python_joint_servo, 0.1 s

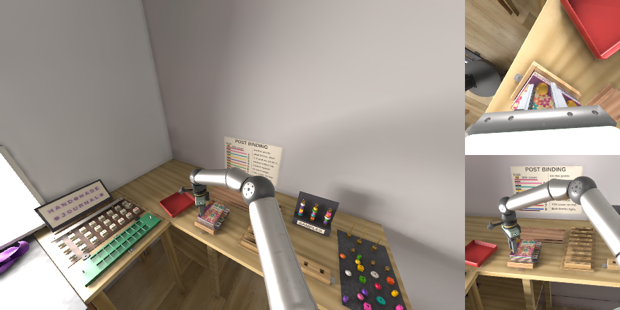R joints 2 58 43 69 -39 67 -53, 651 227 83, 0 0 -100, 100 7 0, 32. Torso joints 474. Base. Camera 23 138 735, 88 -11 -46, -12 -99 0
arm.servo_j([0.029, 1.020, 0.747, 1.197, -0.679, 1.165, -0.918])
arm.gripper.move(0.032)
torso.move(0.474)
base.move(0.000, 0.000, 0.000)

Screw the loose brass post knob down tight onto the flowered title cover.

arm.gripper.move(0.019)
